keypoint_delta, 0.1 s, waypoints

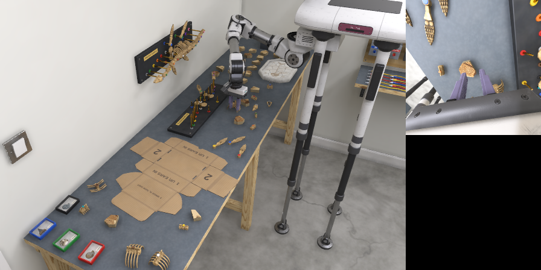R 151 965 1538, -1 100 1, -85 -1 52, 29. Base. Camera 1062, -1 60 80, 100 1 0

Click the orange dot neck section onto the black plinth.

R572531457496500492506500506 B500500500
